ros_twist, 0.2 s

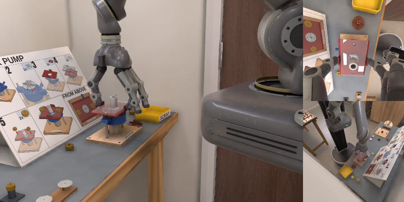R 564 46 935, 0 0 -100, -92 -39 0, 84, tips 0 -56 176, 30 94 176, 0 51 178, -30 95 176. Base. Camera -166 600 1192, 69 -67 -27, -70 -71 -1

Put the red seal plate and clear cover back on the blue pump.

twist: {linear: {x: 0.000, y: 0.001, z: -0.008}, angular: {x: 0.00, y: 0.00, z: 0.00}}
gripper: {position: 0.069}
thumb: {thumb_x: 0.000, thumb_y: 0.000, thumb_z: 0.000}
index: {index_x: 0.000, index_y: 0.000, index_z: 0.000}
middle: {middle_x: 0.000, middle_y: 0.000, middle_z: 0.000}
ring: {ring_x: 0.000, ring_y: 0.000, ring_z: 0.000}
cmd_vel: {linear: {x: 0.000, y: 0.000}, angular: {z: 0.00}}
